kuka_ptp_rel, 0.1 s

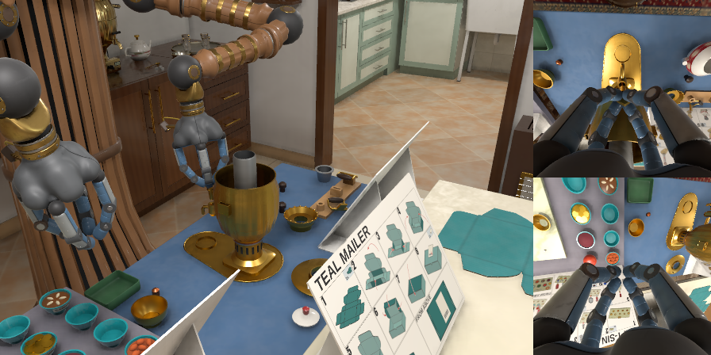R joints 75 83 -86 99 98 -89 -21, 632 -465 1041, 0 26 -97, 71 68 18, 13, tips 0 -16 179, 16 0 179, 0 16 179, -16 0 179. L joints 27 79 -104 125 64 -87 57, 507 -9 913, 16 0 -99, -72 69 -12, 8, tips 0 14 178, 13 1 178, -1 -13 179, -14 -1 178. Torso joints 356. Base. Camera 1298 -897 1504, -50 74 -45, 83 55 -2

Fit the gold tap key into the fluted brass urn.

R: GRIP(12.7)
L: PTP_REL {A1 -0.39, A2 -0.08, A3 -0.16, A4 -0.40, A5 0.01, A6 -0.16, A7 0.02}
L: GRIP(0.0)
